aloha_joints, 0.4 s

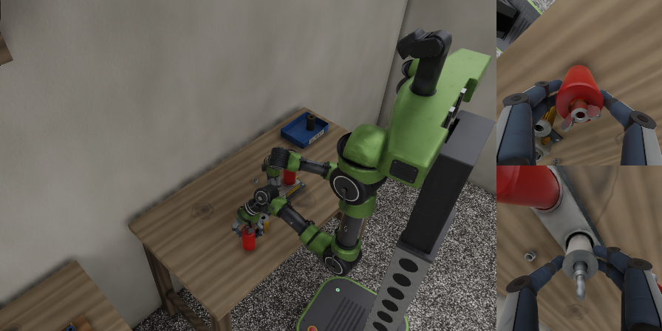R joints -30 10 95 -36 -88 -117, 522 -38 935, 0 0 -100, -80 60 0, 40, tips 0 -29 145, 12 28 146, -12 29 147. L joints -8 -7 110 -30 -76 -132, 465 219 909, 0 0 -100, 77 64 0, 50, tips 0 34 145, 12 -32 146, -12 -33 146. Torso joints 728. Base. Camera -148 1029 2304, 42 -57 -70, -81 -58 -2
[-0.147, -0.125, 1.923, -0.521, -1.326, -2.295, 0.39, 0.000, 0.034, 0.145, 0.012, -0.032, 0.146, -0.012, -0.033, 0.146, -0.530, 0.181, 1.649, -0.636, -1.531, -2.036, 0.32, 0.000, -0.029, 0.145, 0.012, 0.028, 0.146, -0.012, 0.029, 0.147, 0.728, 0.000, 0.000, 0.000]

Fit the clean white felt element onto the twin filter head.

[-0.147, -0.124, 1.924, -0.521, -1.327, -2.296, 0.28, 0.000, 0.014, 0.141, 0.012, -0.015, 0.142, -0.012, -0.014, 0.141, -0.531, 0.201, 1.739, -0.637, -1.619, -2.101, 0.43, 0.000, -0.037, 0.145, 0.012, 0.036, 0.146, -0.012, 0.037, 0.147, 0.728, 0.000, 0.000, 0.000]
